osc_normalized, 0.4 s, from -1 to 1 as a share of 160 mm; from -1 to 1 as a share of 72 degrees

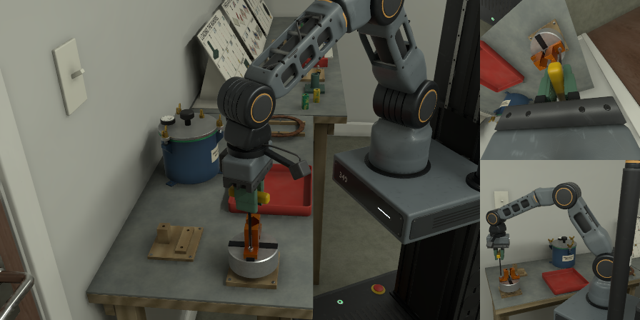R 525 177 199, 0 0 -100, 71 70 0, 15. Base. Camera 783 845 679, -30 -82 -48, -93 36 -4

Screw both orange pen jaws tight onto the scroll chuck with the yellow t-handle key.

[-0.008, -0.011, -0.003, 0.002, -0.003, 0.701, 0.99, 0.000, 0.000, 0.000]
